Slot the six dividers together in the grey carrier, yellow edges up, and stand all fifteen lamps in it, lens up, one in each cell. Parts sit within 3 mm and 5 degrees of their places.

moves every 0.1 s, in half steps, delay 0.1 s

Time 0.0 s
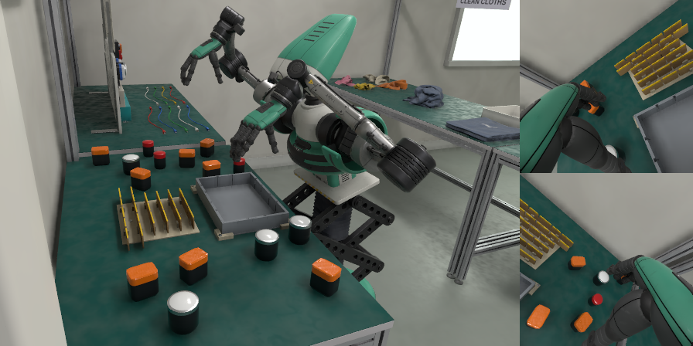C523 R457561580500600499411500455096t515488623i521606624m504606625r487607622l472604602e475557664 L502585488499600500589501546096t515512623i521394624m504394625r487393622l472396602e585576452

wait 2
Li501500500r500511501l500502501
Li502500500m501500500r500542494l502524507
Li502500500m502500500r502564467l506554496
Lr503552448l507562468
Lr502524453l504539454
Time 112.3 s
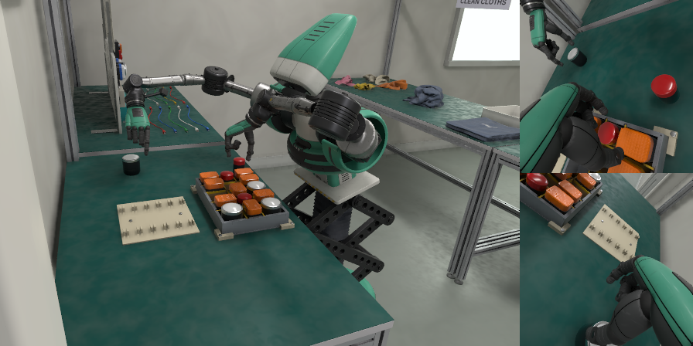C523 R404618571501600500531499405048t515504625i515590625m507544574r490540566l479540559e459572643 L488615559500600499592499461035t515488624i515419625m506456574r490460567l478461560e542553471

R456500512501522502500 L497512613e427480599
R483498502 L496508585e450486578
L497502547e475494543
L500500516
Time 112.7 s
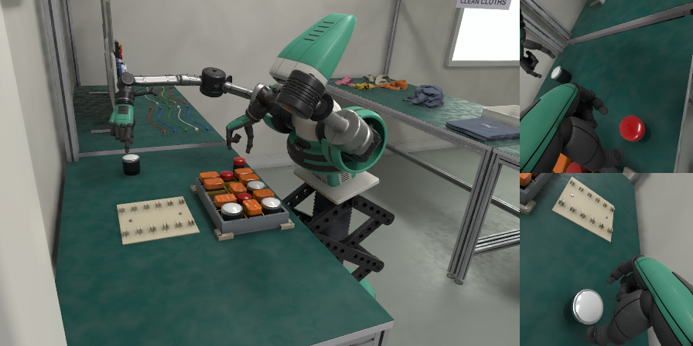C523 R393618575500600500512500401048t515504625i515590625m507544574r490540566l479540559e458573640 L488617582500600499592500461036t515488624i515418625m506456574r490460567l478461560e527548491

hold
hold
hold
hold
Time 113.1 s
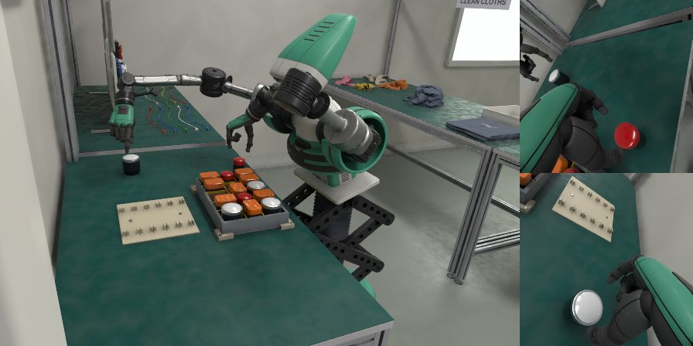C523 R393618574500600500513500401048t515504625i515590625m507544574r490540566l479540559e458573640 L487617584499600500592500461036t515488624i515418625m506456574r490460567l478461560e526548493

L502526500
L502550499t500497500i500503500
L504558499t500491500i500508500
L502546500t500488500i500512500
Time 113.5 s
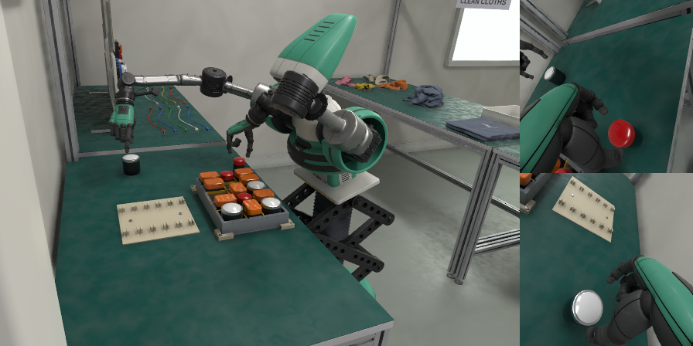C523 R393618574499600500513500401048t515504625i515590625m507544574r490540566l479540559e458573640 L488624584500600500592500461034t515487624i515420625m506456574r490460567l478461560e524549493

L502530500t500489500i500512500
L500516500t500498500i500503500r500500499l501500499
L500508500t501495499i501506499m500500498r500500497l501500498
L500502500t501493498i501508498m500500497l501500497
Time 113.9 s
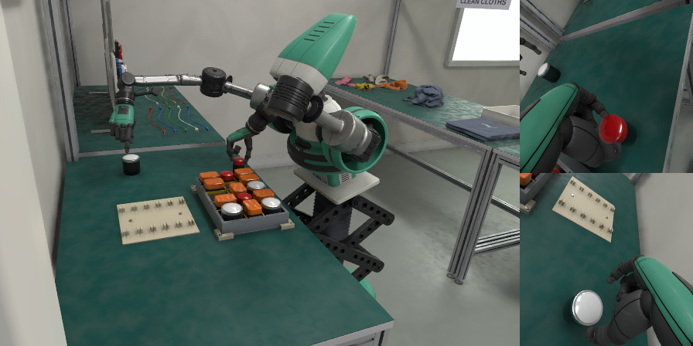C523 R393618574499600500513500401048t515504625i515590625m507544574r490540566l479540559e458573640 L488629584499600500592501461023t514480625i515427626m506456574r490460566l479461559e522552494

L500492500t501488498i501512498m500500497r500500497
L502478500t501487498i501513498m500500497r500500497l501500497e511484498
L500456500m500500497r500500497
L497434497m500500497r500500497l500500498
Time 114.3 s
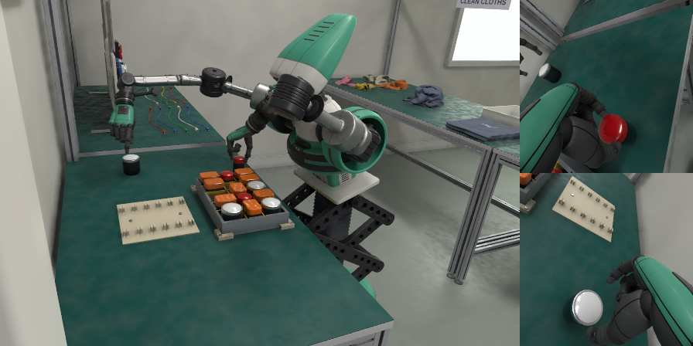C523 R393618574500600500513500401048t515504625i515590625m507544574r490540566l479540559e458573640 L488625584499600500592501461022t515479624i515428626m506456570r490460562l479461556e523550494

L478408482i502512497m500500497r500500497l500500498
L458394459
R500498498 L457422422m500500497r500499497l500499498e549502434
L472462388e560520414
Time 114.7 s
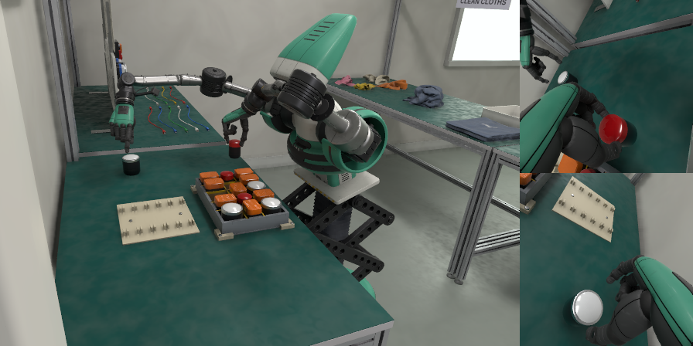C523 R393618575500600500513500401048t515504625i515590625m507544574r490540566l479540559e458573640 L482607576499600500592501461022t515479624i515428625m506456566r490460559l479460553e531548485

L490492372m500500497l500499498e571534404
L500498374e575542409
L508500381m500499498r500499499l500499499e580542423
L513502388e584542432
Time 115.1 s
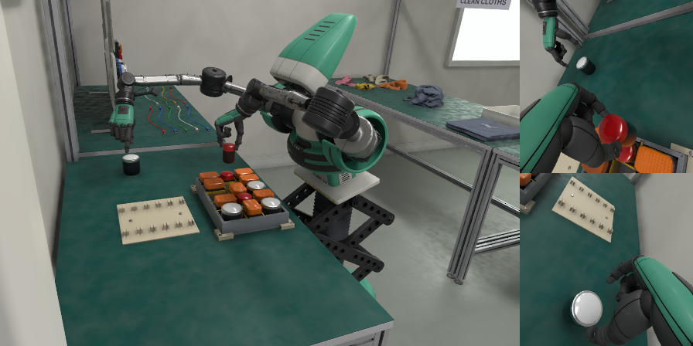C523 R393618574499600500513500401048t515504625i515590625m507544574r490540566l479540559e458573640 L480606554499600500592501461022t515479624i515428625m506456564r490459557l478459552e542554471

L517510412e572536450
L521518439r499499499
L515514471
hold
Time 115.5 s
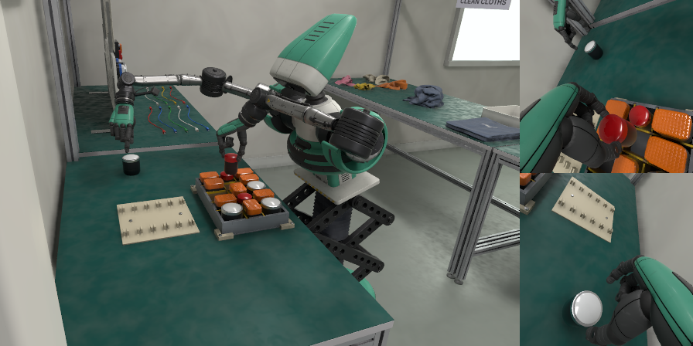C523 R393618574499600500513500401048t515504625i515590625m507544574r490540566l479540559e458573640 L484609537499600500592501461023t515479624i515428625m506455563r490458556l478459551e558562459

hold
hold
hold
R502526500 L500510498
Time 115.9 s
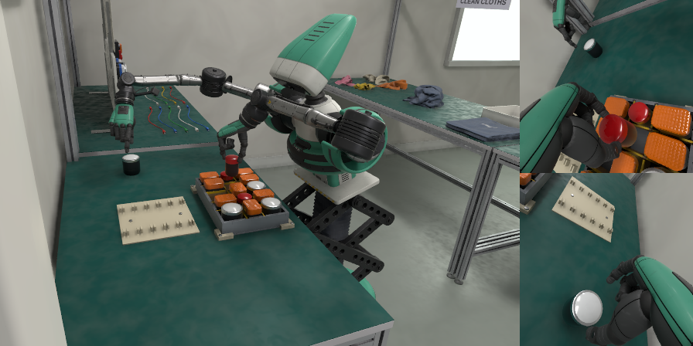C523 R393618574500600500513500401048t515504625i515590625m507544574r490540566l479540559e458573640 L484609537499600500592500461023t515479624i515428625m506455563r490458556l478459551e558562459

R502550500t500502500i500497500 L501526496
R500560502t500507500i500491500 L502544499
R498546500t500511500i500488500e500512502 L502554500
R500530500t500511500i500489500 L502560500
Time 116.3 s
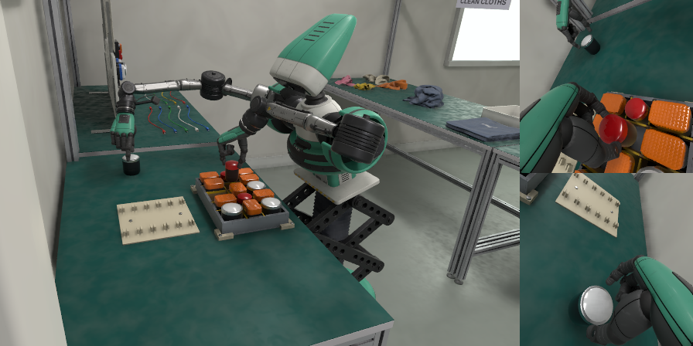C523 R393628574500600500513500401038t515509625i515582625m507544574r490540566l479540559e458577641 L484617537499600499592500461023t515479624i515428625m506455563r490458556l478459551e557565458

R502514499t500509500i500495500 L502556500
R502508500t501501500 L502548500
Rt501505500i501493500m500500498r500501498l500500498 L500538500t501491498i500509498e494510499
Rt502510499i502488499m500500497r500500497 L498522500t500497500i500503500
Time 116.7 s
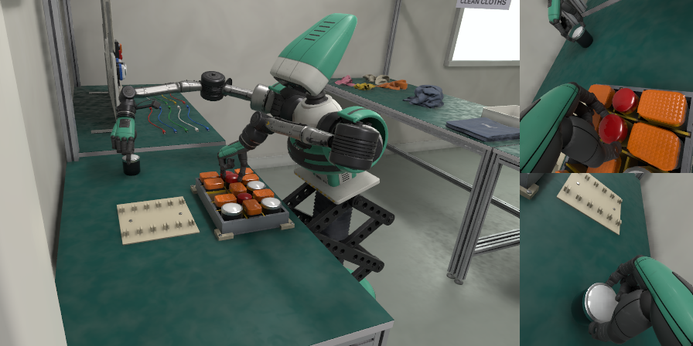C523 R393630574499600500513500401037t514510625i514580625m507544574r490540566l479540559e458577641 L484626537499600499592500461023t515479624i515428625m506455563r490458556l478459551e556568457

Rm500500497l501500497 L500510500t500501500i500499500
R500492502t501513499i501488499m500500497r500500497 L502504500t500501500i501499500
R500480502m500500497r500500497l501500498 Lt500502500i500498500
R500456500m500500497l500500498 L500496500t500502500i500498500
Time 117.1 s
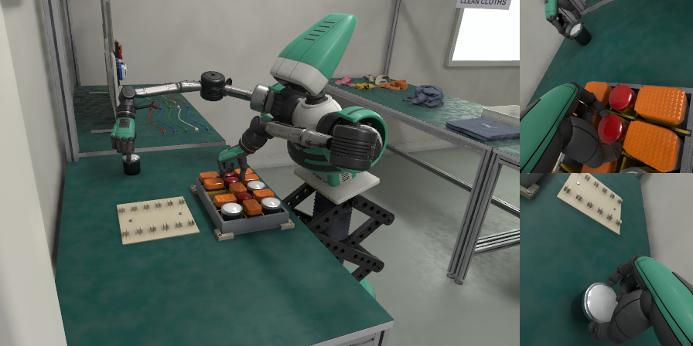C523 R393630574500600500513500401036t515511624i515579626m507544570r490540562l479540556e458577641 L484629537499600500592501461025t515481625i515426625m506455563r490458556l478459551e555569457

R502430499t501512499m500500497r500500497l500500498 L500486500t500506500i500494500m500500502r500501501l500501501
R509402496500502500500e505462495 L500468500i500494500m500501506r501503503l500501504
R519390488500504500500i501488498m500500497r500501497l500501498e510452500 L502454499t500501500i500499500r500501506l500501503
R552418465500510500500e519456523 L513446489t501504500i500496500m500500506r500501505l501501506
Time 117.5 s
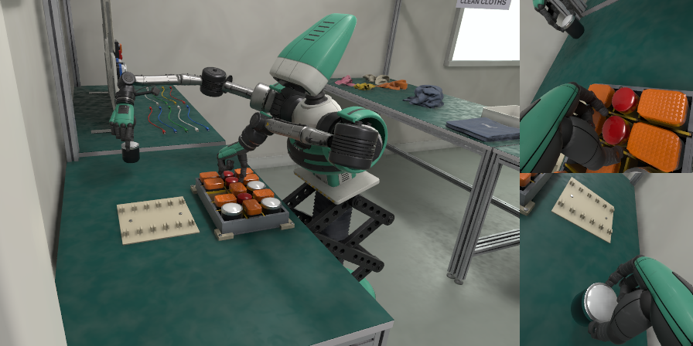C523 R394615574499600500512500401036t515511624i515579626m507544566r490540559l479540554e458573641 L484625537499600499592500461033t514486625i515420625m506456567r490460558l478460553e556568458

R586462443500514500500e524466545 L525448471t501509500i500491500m500500506
R608492429500518500500m500501498r500501498l500501498e525474549 L538458437t500515500i500485500r500500502l501501504
R611496424500520500500 L545466406t500517500i500483500r500500502l500500502
R611498424500520500500 L559472393500500498500m500500501r500500502
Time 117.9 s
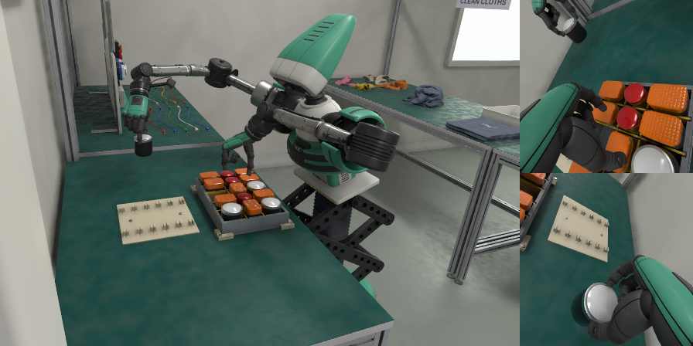C523 R411607562499600500502500400036t515511624i515579625m507544564r490541557l478541552e463565647 L489615528499600499592501461049t515497625i515409626m506456573r490460563l479461559e566568455

R611500424500520498500r499502499e515470506 L572474396r500500502
R611498426500520498500e514462493 L587472406r500500502
R611498426500520500500e511462482 L596472410
R611498426498520500500e507466473 L605472414
